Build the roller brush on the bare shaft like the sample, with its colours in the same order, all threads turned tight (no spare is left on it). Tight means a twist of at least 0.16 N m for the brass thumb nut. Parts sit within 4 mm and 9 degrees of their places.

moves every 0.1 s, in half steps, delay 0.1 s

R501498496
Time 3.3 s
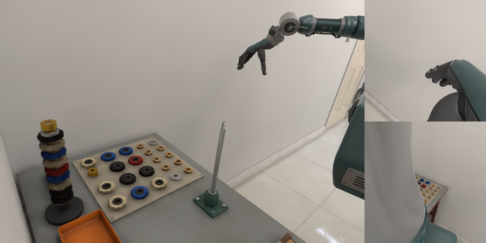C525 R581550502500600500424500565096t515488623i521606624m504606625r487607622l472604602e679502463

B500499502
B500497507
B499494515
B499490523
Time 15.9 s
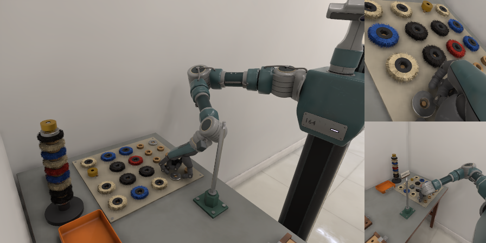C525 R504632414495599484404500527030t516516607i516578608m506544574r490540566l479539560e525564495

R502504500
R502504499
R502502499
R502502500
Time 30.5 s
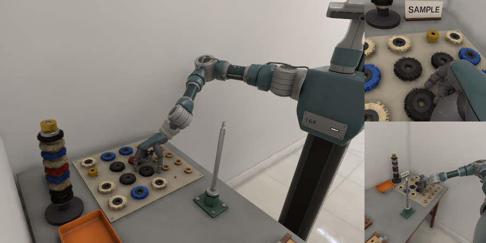C525 R478629419500591458400500501043t515507625i515586625m506544574r490540566l479539559e532555511

R502498500
hold
hold
hold
hold
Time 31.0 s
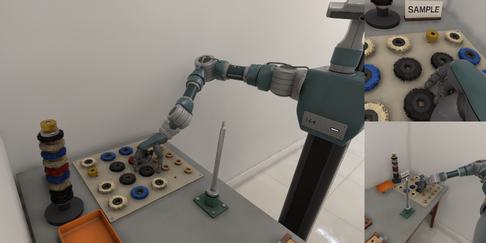C525 R478629419500591458400500501043t515507625i515586625m506544574r490540566l479539559e533555511

hold
R502498499500498500500t500503500i500495500
hold
Rt500503500i500495500
Rt500503500i500495500
Rt500503500i500495500
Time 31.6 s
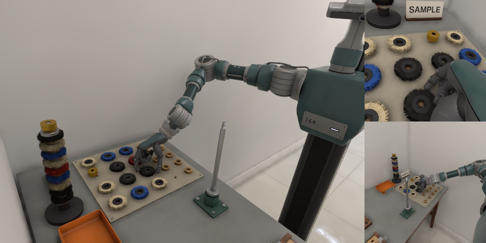C525 R478629419500591458400500500039t515509625i515582625m506544574r490540566l479539559e533555511

Rt500503500i499500500
Rt500499500i500499500
R504496501t500504500i501495500m500500499r500500499
R502488500t500507499i501491499m500500497r500500497l501500498
R502472499
R505448497t500508499i500491499m500500497r500500497l501501497
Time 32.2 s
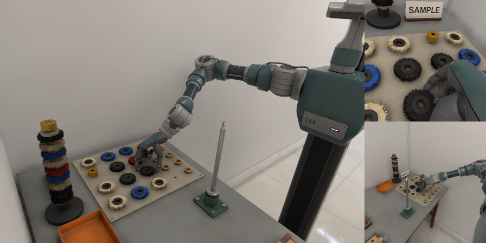C525 R478629419500591458400500500035t515512625i515580625m506544573r490540566l479539559e533555511

R509428496m500500497r500500497
R516412494m500500497r500500497l500500498
R528406488500502500500m500500497r500500497l500500498
R542406482
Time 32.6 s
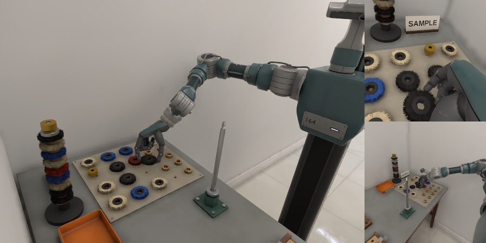C525 R479617419500591458400500500034t515512624i515579625m506544569r490540562l479539556e535553514

R551410478m500500497r500501497l500501498
R553414476
R556416475
R558416475500498500500m500501498r499501499l500501499
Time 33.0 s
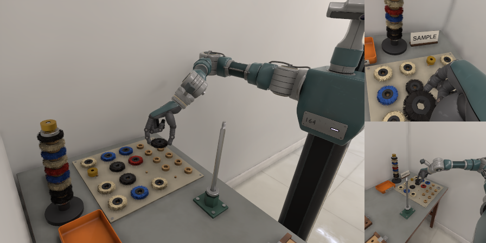C525 R489594415499591458400500501034t515512624i515579625m506544565r491541558l479540553e536550515

R558416475e491476485
R556416475e489468485
R556416475498500500500r500501499e487470476
R558418475e486470474
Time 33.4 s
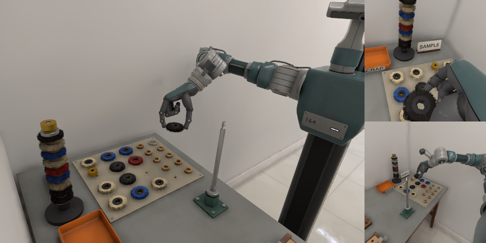C525 R501576409499591458400500501035t515512624i515579625m506545563r490541557l478541552e533545512

R562420474
R569430470
R579446466
R581466465
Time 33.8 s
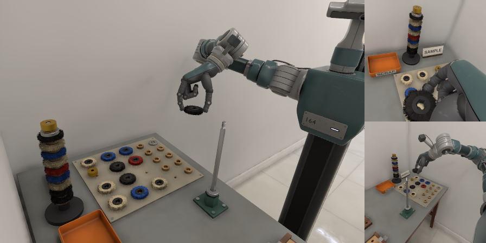C525 R515559404499590457400500501035t515512624i515579625m506545563r490542557l478541552e530537504

R579484466
R562498474
R542502482e496480476
R521502491
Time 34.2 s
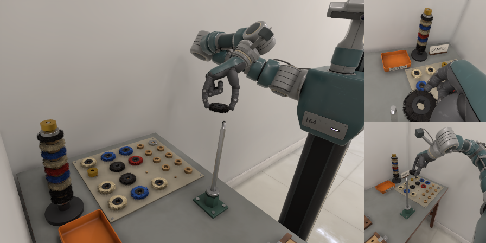C525 R531555397499591458400500501035t515512624i515579625m506545563r490542557l478541552e526529492

hold
R504500501
hold
R503498497
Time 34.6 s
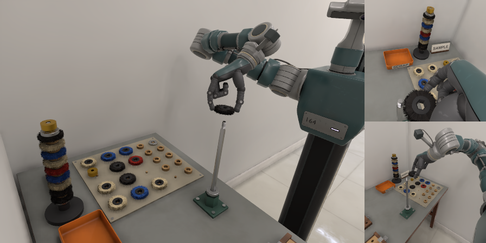C525 R533555396500591458400500501035t515512624i515579625m506545563r490542557l478541552e526527490

R500500482
R500504467
R499504463
R500504467
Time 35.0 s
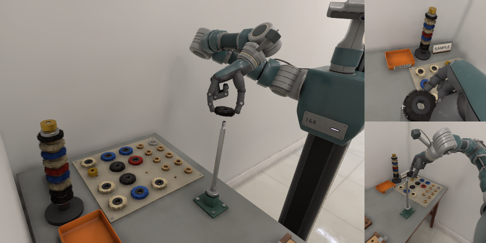C525 R533556392500591458400500501035t515512624i515579625m506545563r490542557l478541552e525527487

R500502477
R501502486
R501502494
R502506499
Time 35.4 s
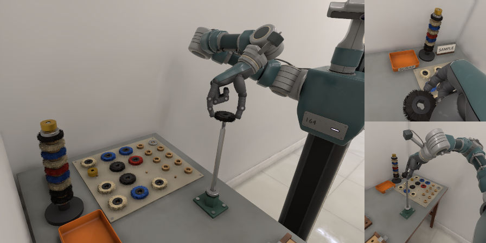C525 R532557387500591458400500501035t515512624i515579625m506545563r490542557l478541552e524526481

R504516501
R504524501
R504528499
R504528499
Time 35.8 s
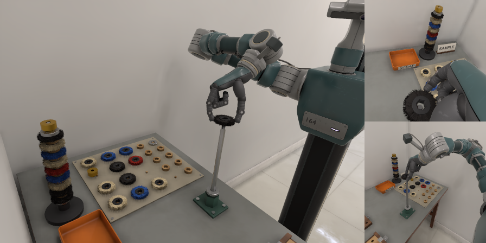C525 R532560387500591458400500501035t515512624i515579625m506545563r490542557l478541552e523527481

R502528500
R502530500
R504542501
R504556499
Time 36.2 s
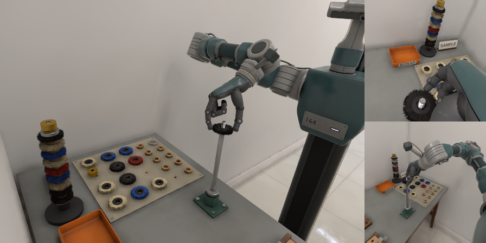C525 R532566387500591458400500501035t515512624i515579625m506545563r490542557l478541552e522530481

R504570499e493528502
R504582501e494532500
R504586501
R504588501
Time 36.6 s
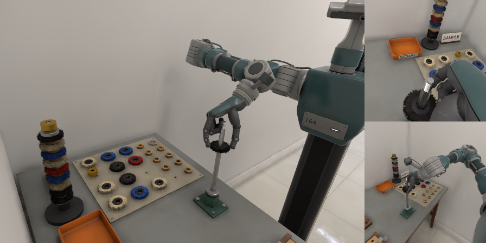C525 R532582387500591457400500501035t515512624i515579625m506545563r490542557l478541552e521536481

R504586499
R504586501
R504584501
R504580501e496538493
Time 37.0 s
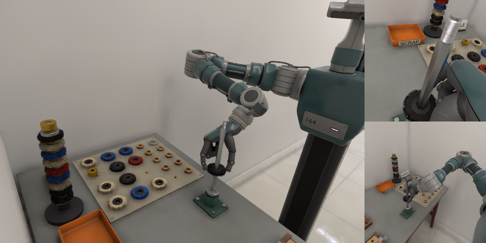C525 R532601387500591458400500501035t515512624i515579625m506545563r490542557l478541552e519546479

R502564500e498524493
R504546501
R504522501
hold
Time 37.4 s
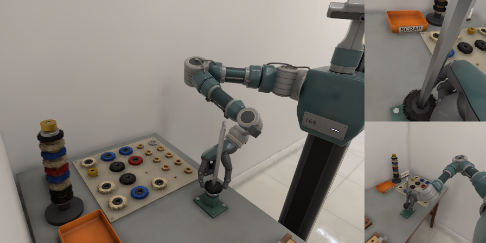C525 R532616387499590457400500501035t515512624i515579625m506545563r490542557l478541552e519553476

hold
Rt499506500i501493500
Rt499502500i500498500
R502498500t500499500i500501500
Rt500498500
Rt500498500i500501500
R503496503t500498500i500502500
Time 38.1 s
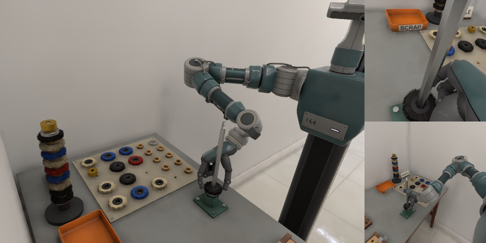C525 R532616387499591458400500501037t516511624i515581625m506545563r490542557l478541552e519553477

R502494515t500495500i500506500m500500502r500499501l500500501
R498492532t500494500i500507500m500499505r500500503
R483490551m500499507r500499504l501498505
R467488566t499498500m500499507l501498505
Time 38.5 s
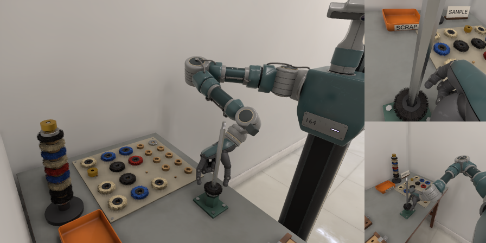C525 R531615392500591458400500501045t516505624i515587625m506544567r490542559l478541553e520553481

R456490576i500501500m500500505r500498504l500500503
R454492583m500500503r500498503l500500502
R459492589m500500502r500499503l500500502
R468496587
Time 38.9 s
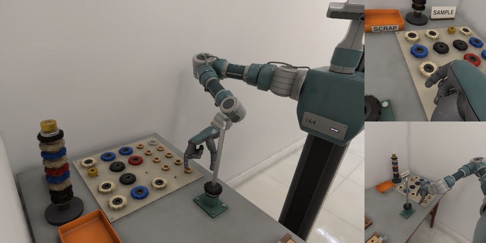C525 R521613409500591457400500501047t515504624i515589625m506543573r490539564l478540558e529552505

R475516574
R482538557r500501501
R490542532r500501501
R499536512
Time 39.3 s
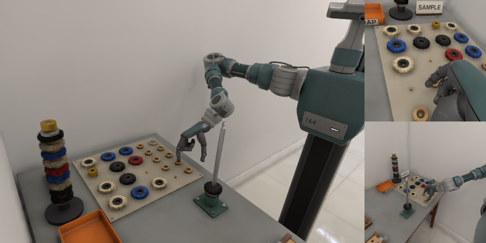C525 R516618424500590457400500501047t515504624i515589625m506543574r490540565l478539559e543554524

R501520502
hold
hold
hold
R502512499t500506500i500495500
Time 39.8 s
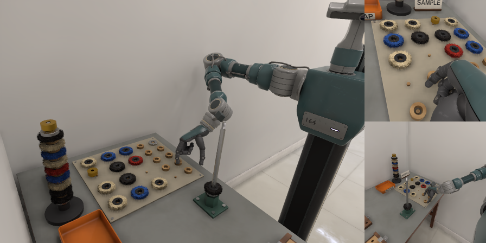C525 R515622425500590457400500501047t515504624i515589625m506543574r490540566l478539559e544554524

R500524498t500511500i500489500
R499530498t500512500i500488500
R500530500t500510500i500490500
R502522500500500498500t500503500i500497500m500500499
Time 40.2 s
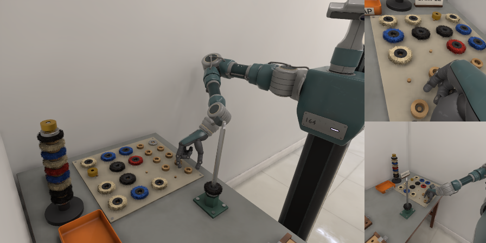C525 R515626424500591458400500501032t515514624i515579625m506543574r490540566l478539559e542555523

R502512499t500498500i500498500m500501500
R502506499t500502500
Ri500496500
Rt501508499i501491499m500500498r500500498l501500499
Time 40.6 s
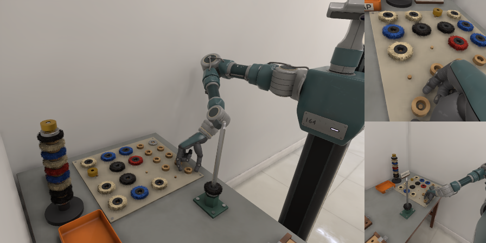C525 R515630424500591458400500501028t515517624i515575625m506544574r490540566l478539559e541555521

Rt501511498i501487498m500500497r500500497l501500497
Rm500500497r500500497
R504500501i500494499m500500497r500500497l500500498
R504500501502498500500t500501500i500497500m500500497r500500497l500500498
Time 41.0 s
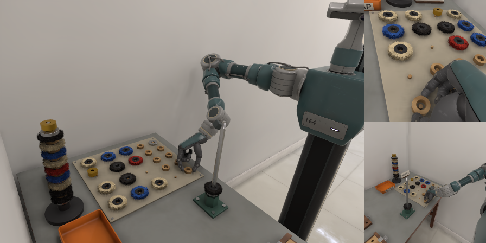C525 R515630424500591458400501501015t516525623i516566624m506544571r490540563l479540556e541555521

Rt500502500m500500497r500500497l500500498
R502500500500500500500i500497500m500500497r500501498l500501498
Rt500504500i500496500
Ri500496499
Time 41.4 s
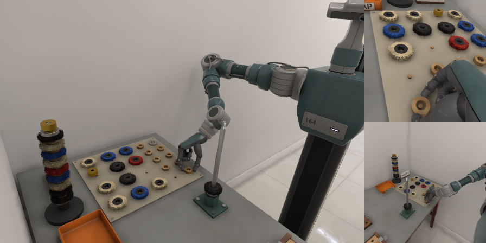C525 R515630424500591458400500500016t516524624i516566625m506544567r490540559l479540554e541555521

Rt500506499i500496499r499501499
R504498499i500495499
R502488499
R502474499t500504499i501496499
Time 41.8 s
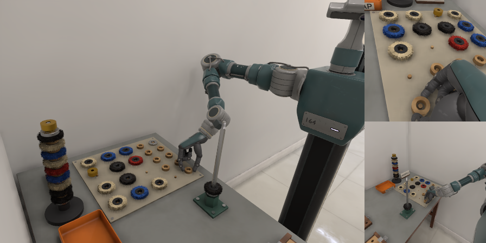C525 R515630424500591458400500500015t516525624i515566625m506544566r490541559l478541554e541555522

R502450499i501496499m500500501r500500501
R503426495l501500501
R507410489t500504500i500496499
R509402482m500500501r500500501
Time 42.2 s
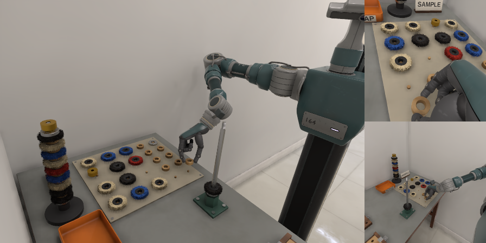C525 R515620424500591458400500500015t515525624i516566625m506544567r490541559l478541554e544554524

R513400472500502500500
R517402465
R517404463
R519404464e472468464
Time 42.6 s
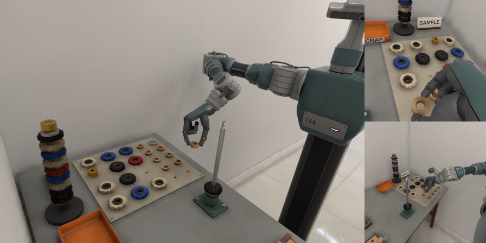C525 R518595418500591458400501501015t515525624i515566625m506544568r490541560l479541555e541552522

R519404464t500505499i501495499e470458462
R520404462
R520406462i500496499
R521408458t500504499
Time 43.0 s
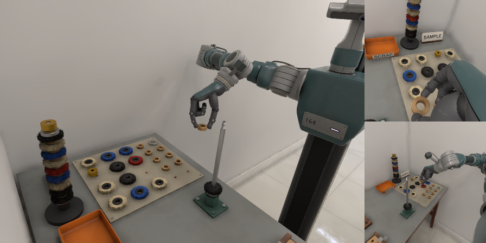C525 R521577411500591458400500501015t515525624i516566625m506544568r490541560l479541555e534543512

R528416447
R533430436
R537456427e477444418
R539480427e483452419
